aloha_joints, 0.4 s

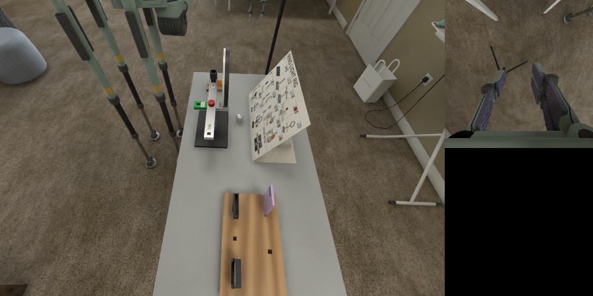R joints -79 101 78 98 76 100 84, 667 236 931, -1 -1 -100, -96 27 0, 44. Torso joints 614. Base. Camera 347 -981 1475, 7 54 -84, 100 -10 2
[-1.375, 1.761, 1.364, 1.716, 1.332, 1.747, 1.458, 0.37, 0.614, 0.000, 0.000, 0.000]

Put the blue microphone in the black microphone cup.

[-1.209, 1.777, 1.389, 1.715, 1.320, 1.718, 1.302, 0.37, 0.614, 0.000, 0.000, 0.000]
